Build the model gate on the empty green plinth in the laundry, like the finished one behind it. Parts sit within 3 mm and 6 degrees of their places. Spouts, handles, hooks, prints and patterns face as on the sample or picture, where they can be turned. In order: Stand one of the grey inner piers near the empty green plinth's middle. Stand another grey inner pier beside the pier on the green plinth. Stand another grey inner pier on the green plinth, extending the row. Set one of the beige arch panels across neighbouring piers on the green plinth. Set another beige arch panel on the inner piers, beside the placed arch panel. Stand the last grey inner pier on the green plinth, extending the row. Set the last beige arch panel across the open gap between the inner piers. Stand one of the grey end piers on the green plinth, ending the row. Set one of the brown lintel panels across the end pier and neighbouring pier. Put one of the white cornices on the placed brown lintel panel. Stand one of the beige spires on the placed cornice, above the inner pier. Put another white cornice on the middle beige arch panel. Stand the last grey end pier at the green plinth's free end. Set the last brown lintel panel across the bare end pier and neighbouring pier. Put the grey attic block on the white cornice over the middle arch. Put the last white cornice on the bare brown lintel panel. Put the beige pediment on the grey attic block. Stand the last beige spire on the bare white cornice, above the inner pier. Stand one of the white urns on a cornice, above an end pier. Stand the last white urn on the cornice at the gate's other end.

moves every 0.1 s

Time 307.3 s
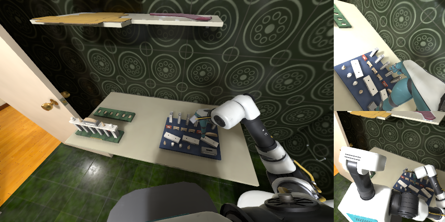C546 R538615337500600500486500599096t515488623i521606624m504606625r487607622l472604602e597605271 E492546

R499499500
Rm500498500
Ri498500500m500481499r500489501l500498501
Ri496500500m500456485r500458494l502476507
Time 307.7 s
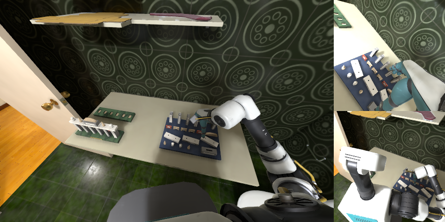C546 R538615337500600500486500599096t515488623i520606624m504593625r487598623l472602604e597605271 E492546

Ri495500500m502446462r502437467l506446496
Rm502461457r503451448l507440468
R498498499i498500500m502484470l505463455
Rl501490466
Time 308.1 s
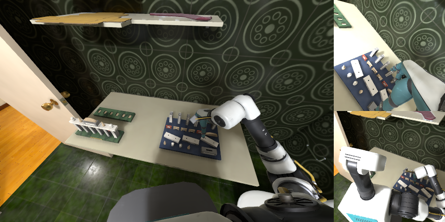C546 R538615337500600500486500599071t515488623i516605624m506544579r490539572l479537569e597605271 E492546

Rm500499494
Rm500500496r500500498l500502495
R498500500r500501496l501501497
Rr500501496e502495495
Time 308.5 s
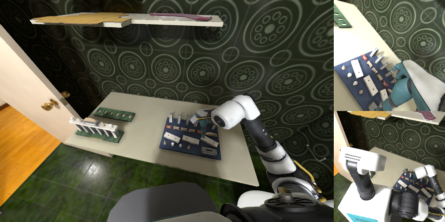C546 R538615337500600500486500599072t515488623i515606624m506544575r490540568l479539560e597605271 E492546

Rr500500498l500500499e502491491
R499498500r500500499e502487488
Re502487488
R499499500e502489489
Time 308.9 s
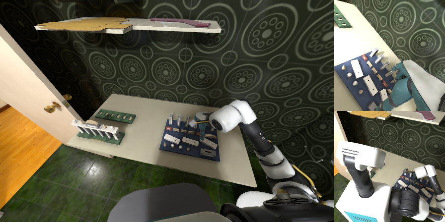C546 R538621337500600500486500599072t515488623i515606624m506544575r490540566l479539560e596608268 E492546

Re502491492
hold
hold
hold
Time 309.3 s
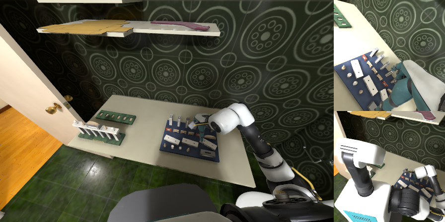C546 R538623337500600500486500599072t515488623i515606624m506544575r490540566l479539560e596609266 E492546

hold
hold
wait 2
R498498499500500501500
R496498499500501502500
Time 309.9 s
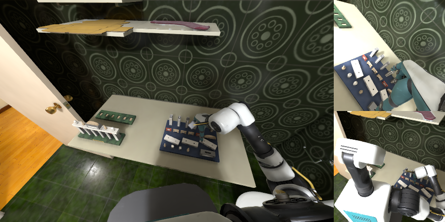C546 R538623337499600500486500599072t515488623i515606624m506544575r490540566l479539560e596608266 E492546

R495499498499502503500
R494499497499502505500
R493498497499502507500
R492498496499503508500
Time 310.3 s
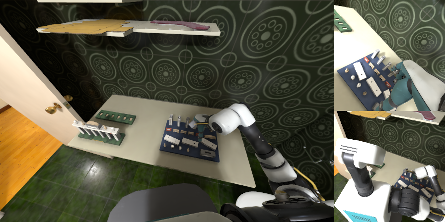C546 R536623336492600499489500599072t515488623i515606624m506544575r490540566l479539560e597608266 E492546

R491498495498504509500
R489497495497505511500
R487496494497505512500
R487495493496506514500
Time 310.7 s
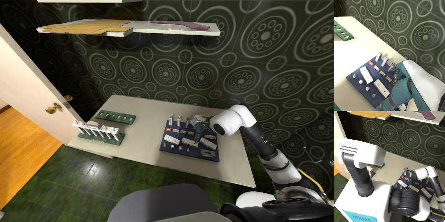C546 R531622334477597496495503600072t515488623i515606624m506544575r490540566l479539560e599606264 E492546

R486494492495507515500
R486493492494507517500
R485492491493508518500
R485491490491509519500
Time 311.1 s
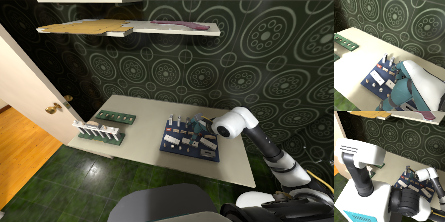C546 R525619330454589492504511599072t515488623i515606624m506544575r490540566l479539560e603603262 E492546

R484489490490510520500
R484487490488511521500
R484485491486512522500
R485484491485513524500
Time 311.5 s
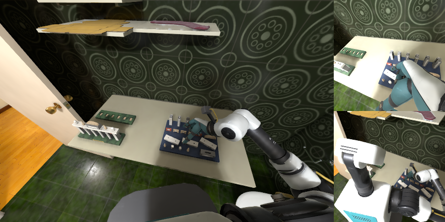C546 R518614326428569489514530594072t515488623i515606624m506544575r490540566l479539560e606599259 E492546

R486482492483514524500
R488480493481515525500
R489479495479516525500
R491479497477516526500
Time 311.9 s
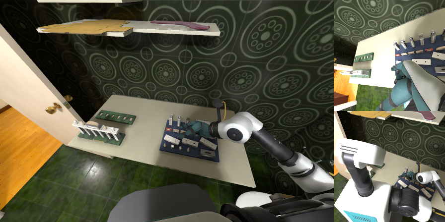C546 R513605323407536493517559579072t515488623i515606624m506544575r490540566l479539560e610593257 E492546

R493478499475517526500
R495478502473518526500
R497478504471518526500
R499479507469519527500
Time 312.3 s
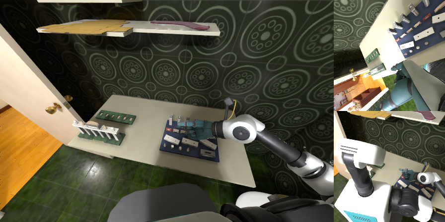C546 R511594324401499511505589546072t515488623i515606624m506544575r490540566l479539560e614586255 E492546

R502481509468520526500
R504483512467521527500
R505486514466521527500
R507489517465522527500
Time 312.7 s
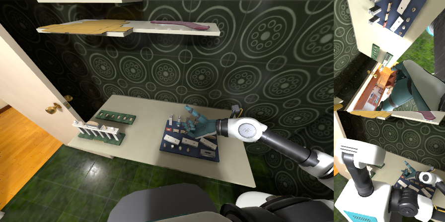C546 R514587330415476546475597503072t515488623i515606624m506544575r490540566l479539560e618577255 E492546

R509492518464522526500
R511496519464522526500
R513500520463523527500
R514504520464523527500
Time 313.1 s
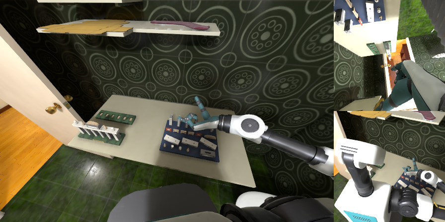C546 R521585339445483582437572472072t515488623i515606624m506544575r490540566l479539560e620568256 E492546

R515507519464524526500
R516510518465525526500
R516513517465525525500
R517515515466526525500
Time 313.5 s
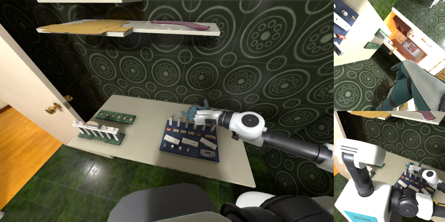C546 R529590346474511596410532472072t515488623i515606624m506544575r490540566l479539560e621561258 E492546

R518517514468527524500
R518519512469527524500
R518521510471528523500
R518522509473529522500
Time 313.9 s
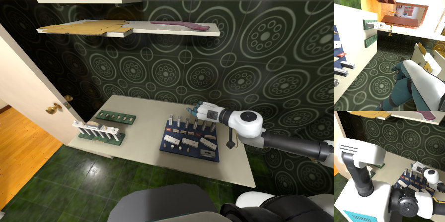C546 R540601351501555584401487510072t515488623i515606624m506544575r490540566l479539560e621555261 E492546

R517522507475529521500
R517522505476529520500
R518522503478529519500
R518522501479530518500
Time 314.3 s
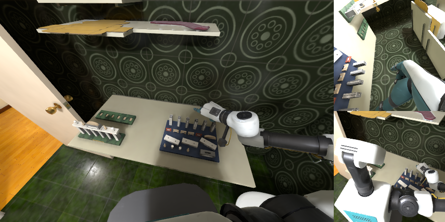C546 R549612352511582557422472556072t515488623i515606624m506544575r490540566l479539560e620549265 E492546

R518521500481530516500
R518520499484529514500
R518519498486529512500
R517518496487528510500
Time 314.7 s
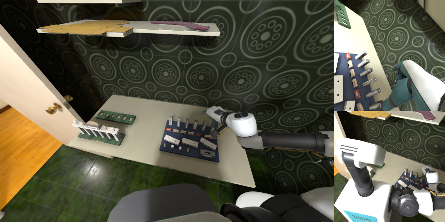C546 R557621351509595530459476588072t515488623i515606624m506544575r490540566l479539560e618545270 E492546

R516516496488527509500
R516515495490525508500
R516514495492524507500
R516513494493523506500
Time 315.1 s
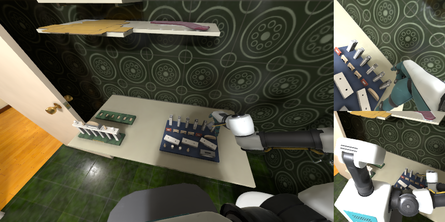C546 R564629348504599513497488599072t515488623i515606624m506544575r490540566l479539560e616542274 E492546

R515512494494522504500
R514510493495520503500
R513509493496518502500
R511507494497517502500
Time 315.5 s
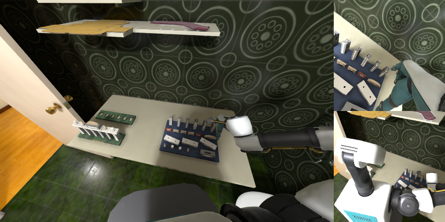C546 R571634345501600504527496596072t515488623i515606624m506544575r490540566l479539560e615540276 E492546

R510506495497515501500
R509505495498513500500
R507504495498510500500
R506503496499509500500
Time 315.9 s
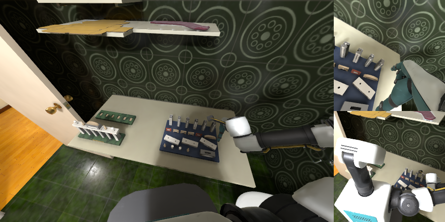C546 R575636343500600501545499589072t515488623i515606624m506544575r490540566l479539560e613539279 E492546

R504502497499507500500
R503501497499505500500
hold
R500499499500501500500
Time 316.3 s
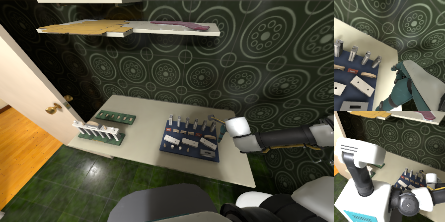C546 R577637341500600500552500586072t515488623i515606624m506544575r490540566l479539560e613538280 E492546

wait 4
R498498500
R497497500
hold
hold
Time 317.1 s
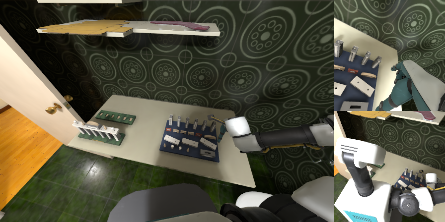C546 R576637342500600500552500585072t515488623i515606624m506544575r490540566l479539560e613538280 E492546

hold
E496500
E476500
E446500
E416500
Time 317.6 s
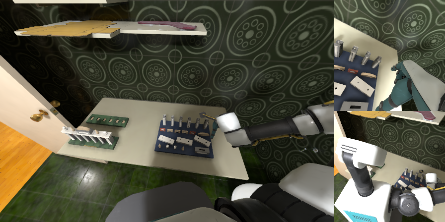C546 R562637350500600500541500591072t515488623i515606624m506544575r490540566l479539560e606538294 E485546

E400500
E406500
E432500
hold
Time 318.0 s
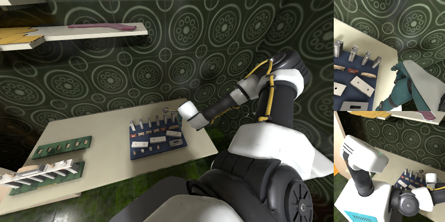C546 R516637366500600500506500600072t515488623i515606624m506544575r490540566l479539560e576538329 E464546

hold
hold
hold
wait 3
R500498500
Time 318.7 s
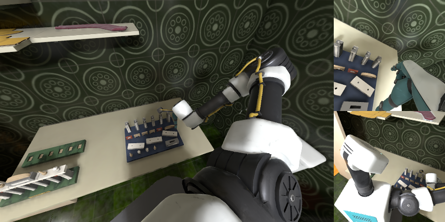C546 R511637366500600500503500600072t515488623i515606624m506544575r490540566l479539560e573538332 E462546

R500497502501500500500
R502495506502501500500
R504492511503501500500
R506490516505501500500
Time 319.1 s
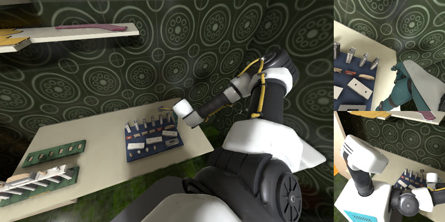C546 R512636369500600502503498600072t515488623i515606624m506544575r490540566l479539560e575539330 E462546

R507488520506501501500
R510486522506502501500
R513484525507503500500
R516483527508503500500
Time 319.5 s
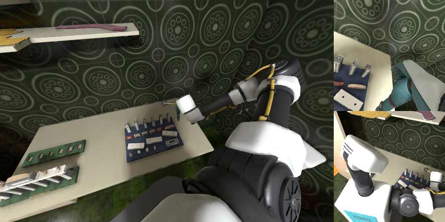C546 R517630379499599511506489599072t515488623i515606624m506544575r490540566l479539560e582543326 E462546

R518483528508503500500
R521483528508504500500
R523485527508505499500
R525487526507505499500
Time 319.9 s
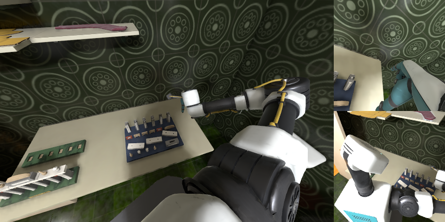C546 R526624392500598522511478597072t515488623i515606624m506544575r490540566l479539560e589554319 E462546

R526490524506506499500
R525495521505506499500e507546482
R524499519504506499500e501547484
R521504516503506499500e495550485
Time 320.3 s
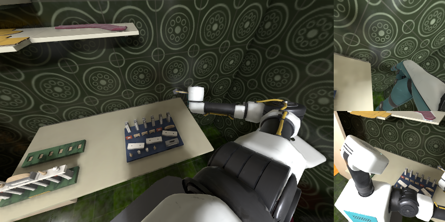C546 R537622401504596528519472594072t515488623i515606624m506544575r490540566l479539560e592572312 E462546

R516508513501505499500e489549487
R511514510499504499500
R505517509498503500500
R498520506496502500500
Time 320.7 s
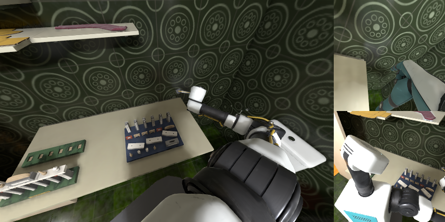C546 R542627406506596527524473593072t515488623i515606624m506544575r490540566l479539560e585592308 E462546

R491522504495501500500
R484522503495500500500
R477523501494498500500
R471521500493497501500
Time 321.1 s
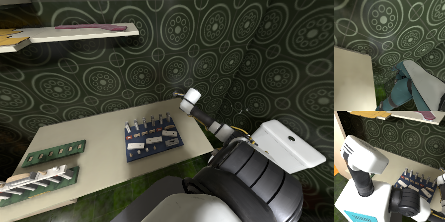C546 R537637407505598518524481595072t515488623i515606624m506544575r490540566l479539560e570609307 E462546

R467520499493495501500
R464517498494494501500
R462514497494494501500
R462510497495494501500
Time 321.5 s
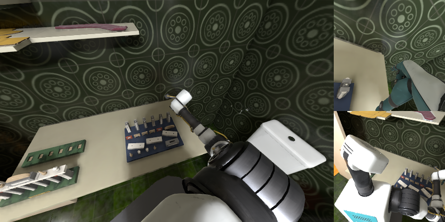C546 R522645407503600509517491598072t515488623i515606624m506544575r490540566l479539560e552618307 E462546

R462508496495493501500
R465506496496493501500
R469503496497494501500
R473502496497495501500
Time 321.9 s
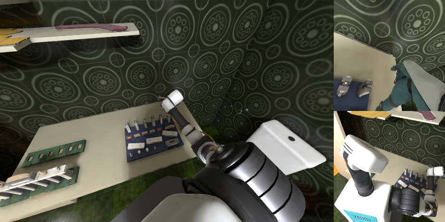C546 R508649405501600503508497600072t515488623i515606624m506544575r490540566l479539560e539621308 E462546

R478500496498496501500
R484499496499497501500
R491499497499498500500
R496498498
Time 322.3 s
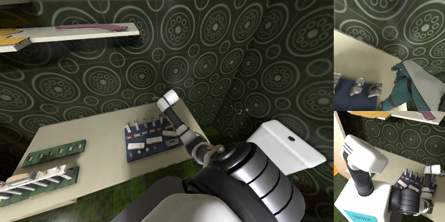C546 R501650404500600500503500600072t515488623i515606624m506544575r490540566l479539560e533621309 E462546

R499498499
hold
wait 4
R501497498
hold
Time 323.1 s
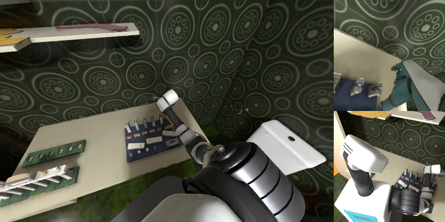C546 R501649404500600500503500600072t515488623i515606624m506544575r490540566l479539560e532621309 E462546

hold
hold
R499504499t500509502i500491502
R499510499t500512502i500489502
R499520498t500513501i500486501
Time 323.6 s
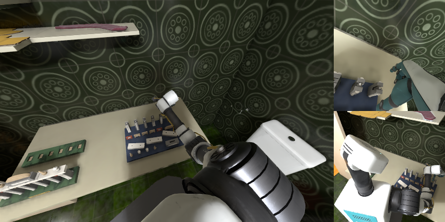C546 R501651404500600500503500600064t515493624i515600625m506544575r490540566l479539560e532621308 E462546

R499525498t500510500i500489500
R500525498t500509499i500490499
R500520499t500510500i500490500
R500515499t500509500i500495500
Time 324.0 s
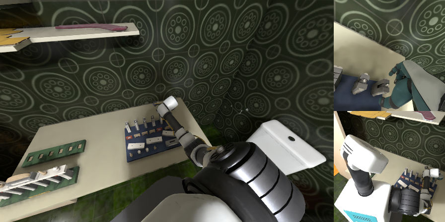C546 R501662404500600500503500600040t515509625i515583625m506544575r490540566l479539560e531623306 E462546

R500510499t500504500i500496500
R500505498t500502500
Rt500499500i500498500
Rt500507499i500491499m500500498r500500498l500500499
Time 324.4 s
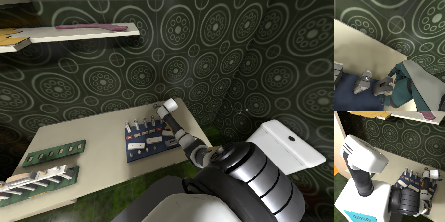C546 R501665404500600500503500600033t515513625i515579625m506544575r490540566l479539560e531623305 E462546

Rt500502500i500497500m500500499r500500499
Rt500504500i500496500r500500501l501500500
R499499500t500504500i500497500m500500501r500500501
R499500500500501500500l500500501
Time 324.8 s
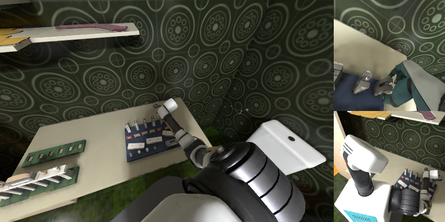C546 R501666404500600500503500600025t515518624i516573625m506544574r490540566l479539559e531623305 E462546

Rt500505500i500496500
Rt500504500
Rt500501500i499500500
Rt500507499i500494499m500500499r500500499l500500499
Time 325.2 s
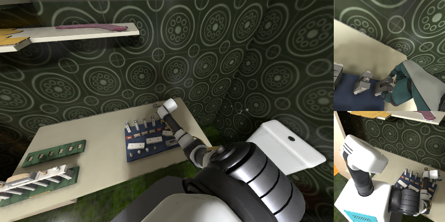C546 R500666404500600500504500600022t515521625i515572625m506544574r490540566l478539560e530623305 E462546

Rt501514497i502486497m500500497r500500497l501500497
Rt501518495i502482495
R500498499i502482495m500500497r500500497l501501497
R500497499t501520495i502480494m500500497r500500497
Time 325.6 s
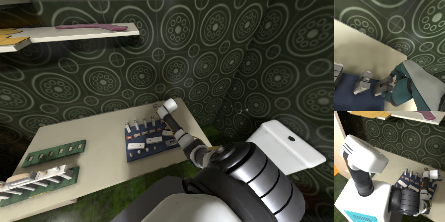C546 R500666404500600500504500600019t515523624i515570625m506544570r490540562l479540556e530623305 E462546

R500493499m500500497r500500497l500500498
R500487499m500500497r500500497l500500498
R499480499m500500497r500500497l500500498
R498473498
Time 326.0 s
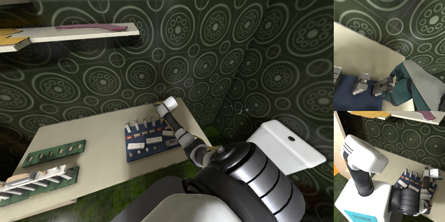C546 R500661404500600500504500600018t515523624i514570625m506544566r491540559l479540554e531623306 E462546

R495461498500501500500t502521494i504479494m500500497r500501498l500501498
R490451497l500501498
R481447495500501500500t501521495m500501498
R471450492500502500500r499501499l500501499
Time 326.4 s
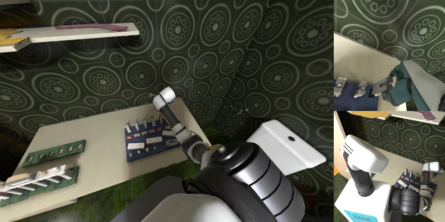C546 R495642403500600500505500600019t515523624i516569625m506544564r491541557l478541552e527620309 E462546

R460460489500503500500
R453471488500503500500
R447483487500503500500t502521494m500500499r500501499
R445490487500503500500
